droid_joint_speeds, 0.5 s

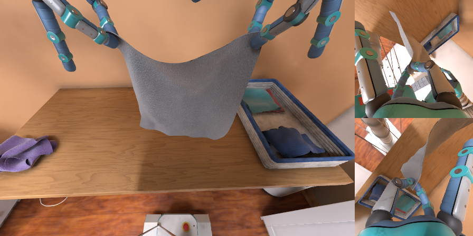R joints 52 39 -36 124 80 -101 81, 356 -110 297, 0 33 -94, 100 0 0, 0, tips 0 -6 122, 98 0 106, 0 6 121, -98 0 106. L joints 82 64 -81 125 -79 45 72, 362 93 298, -1 -58 -82, 100 0 -1, 0, tips 0 1 119, 98 0 107, 0 -11 123, -99 0 106. Torso joints 632. Base. Head 0 48. Camera 155 0 354, 67 0 -74, 0 -100 0

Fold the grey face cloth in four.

[0.00, 0.00, 0.00, 0.00, 0.00, 0.00, 0.00, 1.00, 0.000, 0.000, 0.000, 0.000, 0.000, 0.000, 0.000, 0.000, 0.000, 0.000, 0.000, 0.000, 0.00, 0.00, 0.00, 0.00, 0.00, 0.00, 0.00, 1.00, 0.000, 0.000, 0.000, 0.000, 0.000, 0.000, 0.000, 0.000, 0.000, 0.000, 0.000, 0.000, 0.000, 0.000, 0.000, 0.000, 0.00, 0.00]
